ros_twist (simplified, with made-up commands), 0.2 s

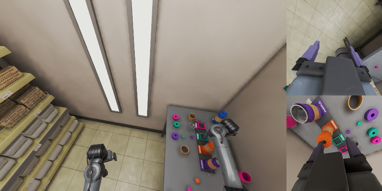R 372 -559 1028, 0 -1 -100, 75 66 -1, 75. L 432 166 1009, 0 0 -100, 0 -100 0, 94. Base. Head -15 48. Camera 236 -20 1798, 64 -17 -75, -25 -97 0

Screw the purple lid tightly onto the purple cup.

right_twist: {linear: {x: 0.138, y: 0.158, z: -0.023}, angular: {x: 0.00, y: 0.01, z: 0.97}}
right_gripper: {position: 0.075}
left_twist: {linear: {x: 0.000, y: 0.000, z: 0.000}, angular: {x: 0.00, y: 0.00, z: 0.00}}
left_gripper: {position: 0.094}
cmd_vel: {linear: {x: 0.000, y: 0.000}, angular: {z: 0.00}}
head: {pan: 0.00, tilt: 0.00}
